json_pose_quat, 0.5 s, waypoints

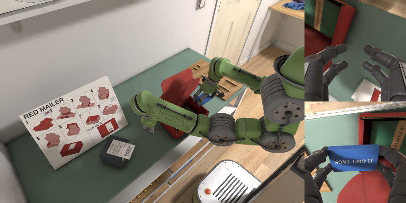R 422 30 916, 17 -3 -99, 9 100 -1, 84, tips 18 -53 147, 18 47 147, -18 47 147, -18 -52 147. L 454 355 934, 10 -34 -93, -29 89 -36, 29, tips 18 22 147, 18 -23 147, -18 -22 146, -18 23 147. Base. Camera 30 736 1703, 52 -44 -73, -65 -76 0
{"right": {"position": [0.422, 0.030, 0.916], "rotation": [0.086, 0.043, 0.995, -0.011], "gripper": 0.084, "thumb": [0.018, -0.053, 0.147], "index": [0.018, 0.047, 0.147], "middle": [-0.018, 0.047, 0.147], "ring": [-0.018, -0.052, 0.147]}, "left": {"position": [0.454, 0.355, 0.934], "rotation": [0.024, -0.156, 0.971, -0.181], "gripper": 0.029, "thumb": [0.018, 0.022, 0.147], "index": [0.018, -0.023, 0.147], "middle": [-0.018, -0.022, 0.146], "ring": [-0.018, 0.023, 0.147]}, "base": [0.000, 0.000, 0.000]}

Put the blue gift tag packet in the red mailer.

{"right": {"position": [0.435, 0.137, 0.906], "rotation": [0.087, 0.040, 0.995, -0.001], "gripper": 0.069, "thumb": [0.018, -0.045, 0.147], "index": [0.018, 0.030, 0.146], "middle": [-0.018, 0.031, 0.146], "ring": [-0.018, -0.033, 0.146]}, "left": {"position": [0.454, 0.355, 0.933], "rotation": [0.028, -0.154, 0.971, -0.180], "thumb": [0.019, 0.022, 0.147], "middle": [-0.018, -0.023, 0.147]}}
